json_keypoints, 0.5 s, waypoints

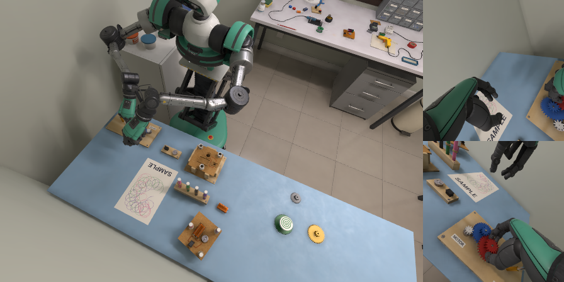R 531 -88 876, 0 2 -100, 96 29 0, 28, tips 15 26 124, 24 68 126, 7 69 125, -10 43 56, -22 42 51. L 632 41 984, -1 0 -100, -93 36 1, 34, tips 15 -22 124, 24 -70 125, 6 -71 125, -10 -40 66, -22 -39 59. Base. Camera 857 469 1721, -45 -18 -87, -49 87 7
{"right": {"points": [531.2, -90.5, 996.0, 508.0, -94.5, 875.9, 553.6, -80.9, 876.1], "thumb": [14.9, 25.9, 124.5], "index": [23.8, 68.3, 125.8], "middle": [6.7, 68.7, 125.2], "ring": [-9.8, 42.9, 55.6], "little": [-21.8, 41.8, 50.9]}, "left": {"points": [632.4, 40.4, 1104.4, 606.8, 50.5, 984.6, 656.8, 31.2, 984.2], "thumb": [14.7, -22.1, 123.9], "index": [23.5, -70.5, 125.3], "middle": [5.8, -71.0, 125.4], "ring": [-9.9, -40.5, 65.6], "little": [-21.6, -39.1, 59.3]}, "base": [0.0, 0.0, 0.000]}

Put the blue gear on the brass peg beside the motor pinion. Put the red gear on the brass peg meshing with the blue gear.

{"right": {"points": [531.6, -90.2, 998.4, 503.2, -95.9, 878.4, 559.0, -79.3, 878.5], "thumb": [14.2, 18.9, 124.5], "index": [24.0, 75.4, 125.9], "middle": [7.2, 76.0, 125.2], "ring": [-9.9, 42.6, 57.4], "little": [-21.7, 41.3, 52.4]}, "left": {"points": [649.7, 92.4, 1106.3, 622.2, 95.6, 986.5, 675.9, 91.3, 986.2], "thumb": [14.6, -22.3, 123.9], "index": [24.0, -70.9, 126.0], "middle": [5.8, -70.9, 125.4], "ring": [-9.9, -40.4, 65.8], "little": [-21.4, -39.1, 59.5]}}
